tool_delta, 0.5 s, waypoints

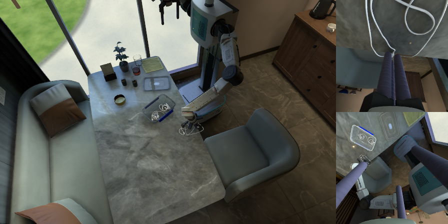R -37 781 1252, 0 100 0, -51 0 86, 116. L 167 1444 798, 34 94 4, -56 17 81, 10. Camera 2218, -4 84 54, 100 5 0

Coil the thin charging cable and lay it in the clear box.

R499500500500500500500 L496500512497494489500
